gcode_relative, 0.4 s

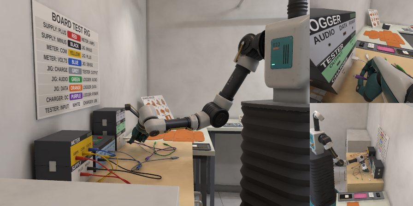R 435 -540 900, 41 -33 -85, -62 -78 1, 1, tips 18 34 107, 19 55 109, 7 45 62, -10 43 56, -22 42 51. Base. Camera 892 623 1198, -45 -89 -8, -89 45 -1

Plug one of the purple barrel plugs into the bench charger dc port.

G91 G1 X12.3 Y-8.3 Z1.2 A0.5 B-0.2 C-0.5 S0.0
M100 (middle) 0.0 0.0 1.1
